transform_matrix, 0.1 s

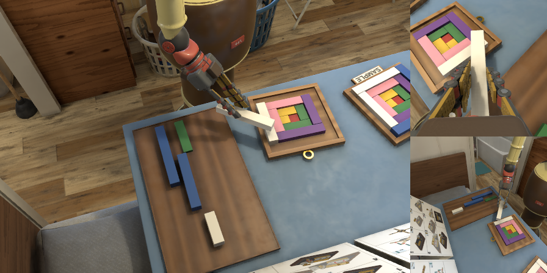R 431 -205 105, 62 28 -74, 42 -91 1, 28. Camera 966 -683 1046, -46 30 -84, 62 78 -6
matrix: 0.665 0.423 0.615 0.431 0.316 -0.906 0.280 -0.205 0.676 0.008 -0.737 0.105; gripper: 0.028

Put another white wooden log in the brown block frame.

matrix: 0.537 0.685 0.493 0.425 0.502 -0.729 0.466 -0.145 0.678 -0.003 -0.735 0.101; gripper: 0.020
